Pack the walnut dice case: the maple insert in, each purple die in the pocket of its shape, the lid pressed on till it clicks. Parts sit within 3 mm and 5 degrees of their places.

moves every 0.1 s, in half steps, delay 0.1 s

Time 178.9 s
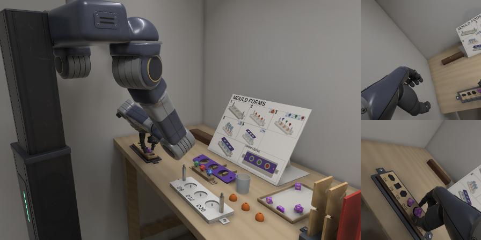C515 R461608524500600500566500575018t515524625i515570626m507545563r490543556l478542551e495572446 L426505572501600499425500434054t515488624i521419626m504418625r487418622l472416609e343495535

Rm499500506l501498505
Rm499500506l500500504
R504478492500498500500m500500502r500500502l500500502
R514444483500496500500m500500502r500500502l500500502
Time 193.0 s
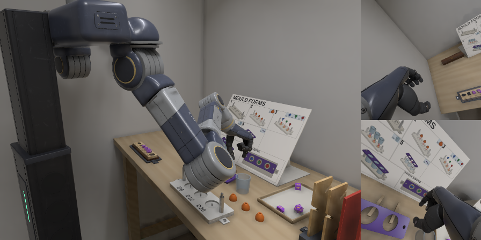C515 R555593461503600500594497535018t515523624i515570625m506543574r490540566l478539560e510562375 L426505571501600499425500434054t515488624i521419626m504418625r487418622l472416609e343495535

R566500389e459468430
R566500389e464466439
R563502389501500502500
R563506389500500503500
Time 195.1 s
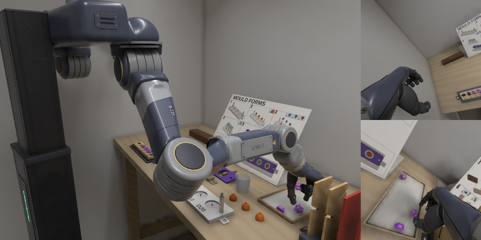C515 R585606413500600500594500535018t515523624i515570625m506543574r490540566l478539560e497553357 L426505571501600499425500434054t515488624i521419626m504418625r487418622l472416609e343495535

R499530498500496500500
R499524498500496500500
R499512498
hold
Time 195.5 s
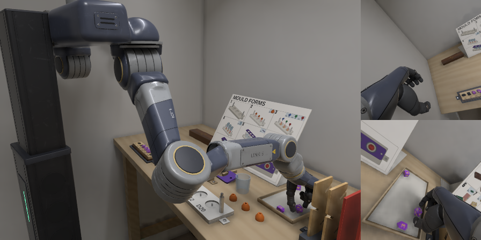C515 R585611413500600500593500537018t515523624i515570625m506543574r490540566l478539560e497555358 L426505571501600499425500434054t515488624i521419626m504418625r487418622l472416609e343495535

hold
Rt500503500i500497500
Rt500504500i500496500
Rt500504500
Rt500504500i500496500
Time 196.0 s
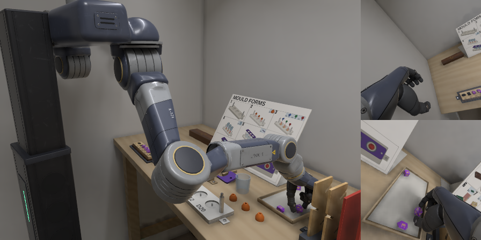C515 R585611413500600500593500537013t515527624i515567625m506543574r490540566l478539560e497555357 L426505571501600499425500434054t515488624i521419626m504418625r487418622l472416609e343495535

Rt500503500i500496500
Rt500503500i500496500
Rt500501500i500499500
Rt501505499i501495499m500500499r500500498l501500499
R497494500500498500500t501507498i501493498m500500497r500500497l501500497
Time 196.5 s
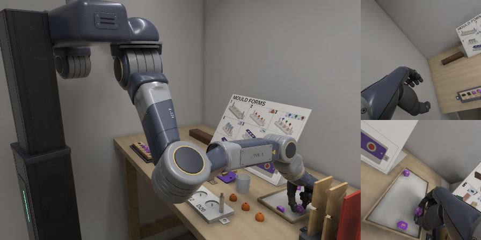C515 R585611413500600500593500537010t515529624i515565626m506543574r490540566l479539560e497555357 L426505571501600499425500434054t515488624i521419626m504418625r487418622l472416609e343495535

R492460506500494500500t501508498i501492498r500500497
R483424514500486500500m500500497r500500497l501500497e509462477
R460418534500468500500i501492498m500500497r500500497e507454471
R436434554500448500500t501508498m500500497r500500497l501500498e502458475
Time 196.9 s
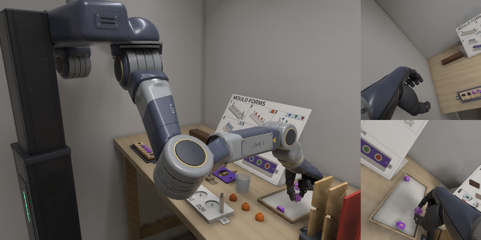C515 R580599417500600500587500549009t515530624i516564625m506544570r490540562l479539556e498549353 L426505571501600499425500434054t515488624i521419626m504418625r487418622l472416609e343495535

R424458565500438500500m500500497r500500497l500500498
R423476567501434502500m500500497l500500498
R423488567501434502500m500500497r500501497l500501498
R423496567501434502500
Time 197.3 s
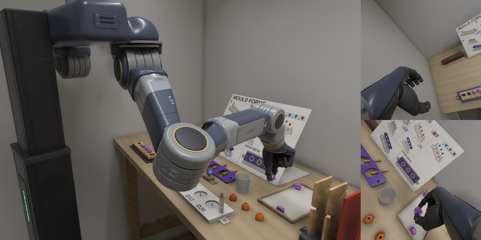C515 R564592431501600500555500584008t515530624i516564625m506544566r490540559l479539553e499544351 L426505571501600499425500434054t515488624i521419626m504418625r487418622l472416609e343495535

R423500567501434502500t500508498m500501497l500501499e532492510
R423500567501434502500
R423498567500436500500r500501499l500501499
R423498567500436500500
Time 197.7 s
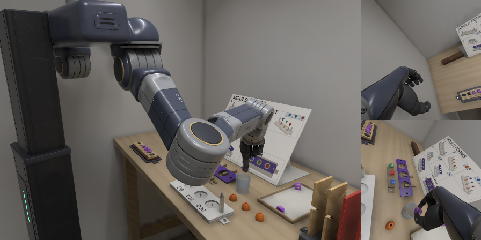C515 R547592446501600500509500600009t515530624i515564625m506545563r490541557l479541552e507543354 L426505571501600499425500434054t515488624i521419626m504418625r487418622l472416609e343495536

R425500566501436502500
R425500566501436502500t501508498r499501499l500501499e563498549
R425500566501436502500e569494560
R424500565500436500500
